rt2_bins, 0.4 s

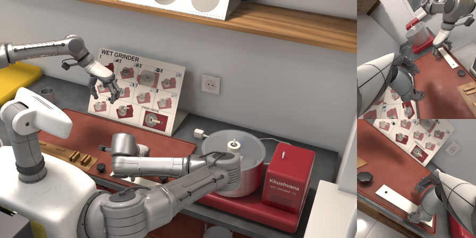R 527 14 59, 0 0 -100, 100 8 -1, 69, tips 12 8 134, 26 93 135, 7 93 135, -11 43 72. L 656 230 238, 0 -1 -100, -22 98 -1, 54, tips 13 -16 134, 26 -85 136, 7 -86 136, -11 -44 71. Base. Camera -503 -682 1197, 72 37 -59, 46 -89 1

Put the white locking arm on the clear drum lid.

0 130 128 108 128 128 128 84 128 128 128 128 128 128 128 128 128 128 128 128 128 128 128 128 128 128 122 128 128 128 128 128 128 128 128 128 128 128 128 128 128 128
